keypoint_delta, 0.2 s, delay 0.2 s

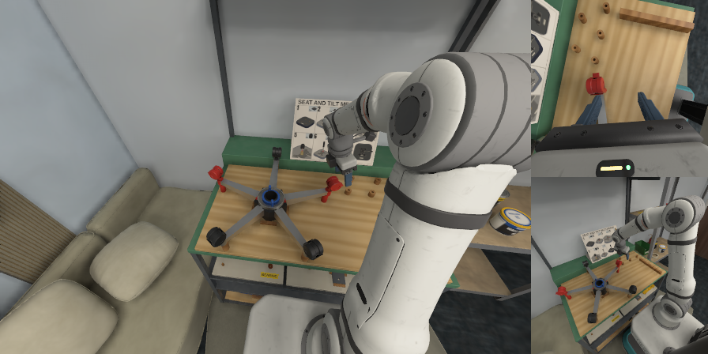R 276 480 497, 33 94 6, 18 0 -98, 65. Base. Camera 737, 0 70 71, 100 0 0

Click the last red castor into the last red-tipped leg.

done
